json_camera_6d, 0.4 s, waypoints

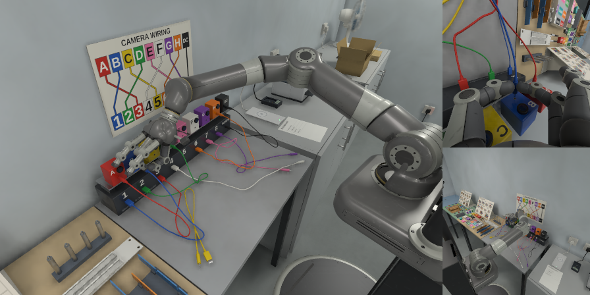R -243 71 837, -41 91 -2, -41 -21 -89, 3, tips 0 -15 158, 30 94 176, 0 10 161, -30 94 176. Base. Camera 1558, 1 -80 -60
{"arm": {"position": [-0.243, 0.071, 0.837], "rotation": [0.812, 0.357, -0.462, -0.414, -0.206, -0.887], "gripper": 0.003, "thumb": [0.000, -0.015, 0.158], "index": [0.030, 0.094, 0.176], "middle": [0.000, 0.010, 0.161], "ring": [-0.030, 0.094, 0.176]}, "base": [0.000, 0.000, 0.000]}

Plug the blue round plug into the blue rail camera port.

{"arm": {"position": [-0.250, 0.068, 0.841], "rotation": [0.806, 0.366, -0.464, -0.421, -0.196, -0.886], "gripper": 0.000, "thumb": [0.000, -0.007, 0.153], "index": [0.030, 0.094, 0.176], "middle": [0.000, -0.004, 0.152], "ring": [-0.030, 0.094, 0.176]}, "base": [0.000, 0.000, -0.001]}
